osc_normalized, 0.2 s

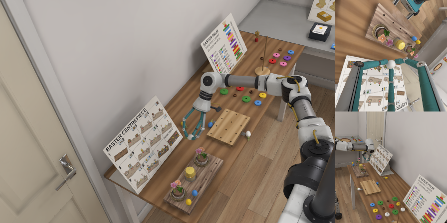R 586 -331 197, 9 54 -84, -1 84 54, 23, tips 0 -17 199, 16 9 199, -16 10 199. Base. Camera 21 509 1388, 45 -55 -70, -83 -55 -10

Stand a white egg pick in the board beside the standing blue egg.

[-0.147, 0.157, 0.012, 0.118, 0.245, -0.297, 0.90, 0.000, 0.000, 0.000, 0.000, 0.000, 0.000, 0.000, 0.000, 0.000, 0.000, 0.000, 0.000]
